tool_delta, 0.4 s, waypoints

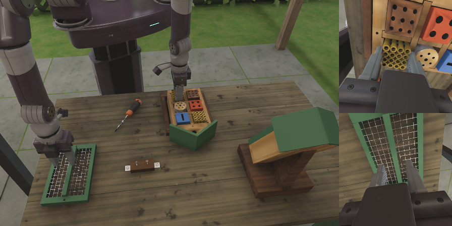R -339 675 446, -1 100 -1, -100 -1 -8, 41. L 37 674 777, -1 100 0, 12 0 -99, 49. Base. Camera 763, 0 71 70, 100 0 0

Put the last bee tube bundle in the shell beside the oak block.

R500500500 L500500513500500500495 B500500500
